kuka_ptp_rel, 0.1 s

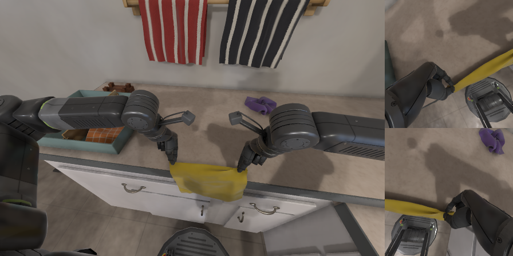R joints 101 47 -89 133 85 -88 106, 323 -115 42, -35 24 -91, 88 -24 -41, 0, tips 18 41 122, 19 56 124, 7 45 63, -10 43 56, -22 42 51. L joints 97 48 -86 131 86 -86 87, 324 114 42, -41 -14 -90, -91 1 41, 0, tips 17 -39 124, 19 -52 124, 7 -45 63, -10 -43 56, -22 -42 51. Torso joints 301. Base. Head 8 42. Camera 92 12 430, 71 10 -69, 14 -99 0

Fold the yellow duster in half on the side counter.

R: PTP_REL {A1 -0.38, A2 -0.82, A3 -0.11, A4 -1.93, A5 -0.96, A6 0.44, A7 -1.61}
L: PTP_REL {A1 -0.44, A2 0.20, A3 -0.08, A4 -1.46, A5 -0.95, A6 0.61, A7 -1.65}
